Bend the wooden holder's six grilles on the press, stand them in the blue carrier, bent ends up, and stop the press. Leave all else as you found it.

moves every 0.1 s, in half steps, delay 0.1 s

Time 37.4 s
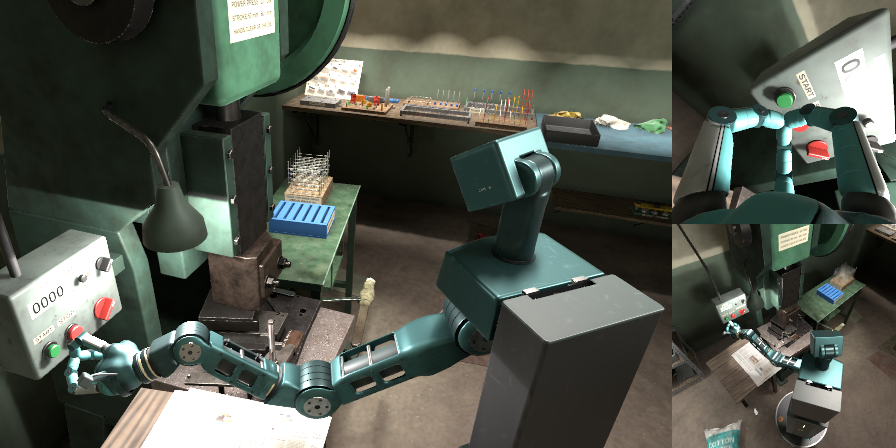C528 R380668423405506531524450583000t500492636i507504637m494504637e497686423

hold
hold
hold
hold
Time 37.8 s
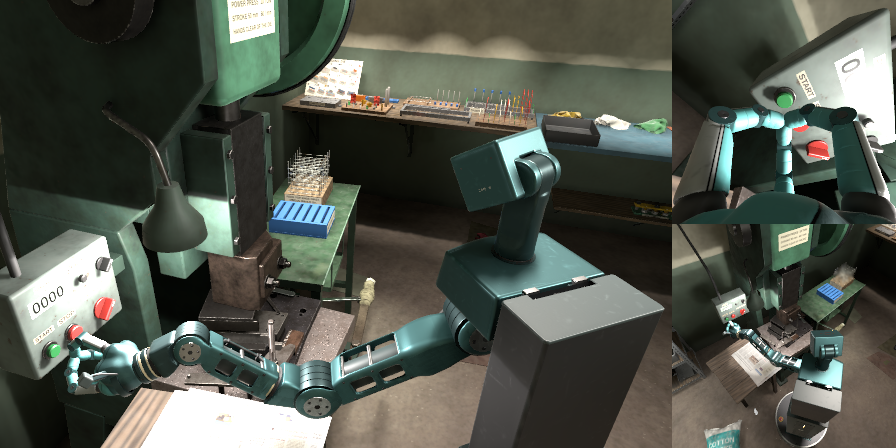C528 R380668423405506531524450583000t500492636i507504637m494504637e497686423

hold
hold
hold
hold
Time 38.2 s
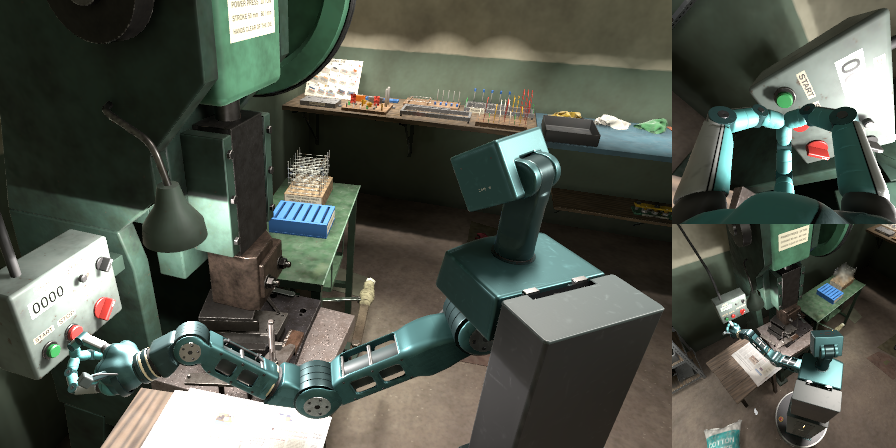C528 R380668423405506531524450583000t500492636i507504637m494504637e497686423

hold
hold
hold
hold
